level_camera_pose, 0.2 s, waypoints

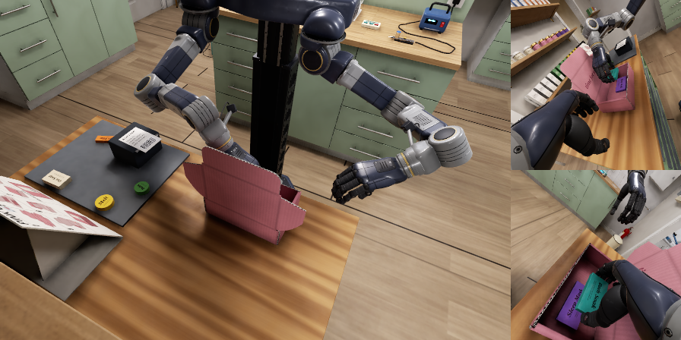R -7 653 559, 0 100 0, 89 0 -45, 74, tips 15 4 125, 21 93 125, 4 93 125, -12 93 121, -27 89 109. L 260 586 476, -26 96 -1, 96 26 5, 58, tips 15 -10 125, 21 -83 125, 4 -84 125, -13 -84 121, -28 -86 109. Base. Camera 1609, 3 73 68, 100 -4 0
R498663390500600500589500455074t500500500i500500500m500500500r500500500l500500500 L565647369474596499596526505058t500500500i500500500m500500500r500500500l500500500 B500500500

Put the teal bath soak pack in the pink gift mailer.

R498666390500600500589500455060t500531497i500485500m500491499r501495500l500501499 L565647369473596499596527505058l501500501
